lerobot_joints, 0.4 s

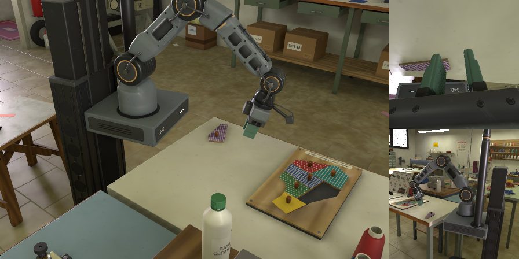R joints -1 36 98 -5 63 -12, 485 -11 72, -29 -8 -95, 27 -96 0, 30. Torso joints 463. Base. Camera 723 -1049 677, -33 80 -50, 92 39 1
{"j1.pos": -0.6, "j2.pos": 35.8, "j3.pos": 98.2, "j4.pos": -5.1, "j5.pos": 62.9, "j6.pos": -12.1, "grip.pos": 31, "t1.pos": 462.8, "forward.pos": 0.0, "left.pos": 0.0, "turn_left.pos": 0.0}

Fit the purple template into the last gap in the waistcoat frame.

{"j1.pos": -3.1, "j2.pos": 28.9, "j3.pos": 113.3, "j4.pos": -2.7, "j5.pos": 64.1, "j6.pos": -4.0, "grip.pos": 31, "t1.pos": 462.8, "forward.pos": 0.0, "left.pos": 0.0, "turn_left.pos": 0.0}
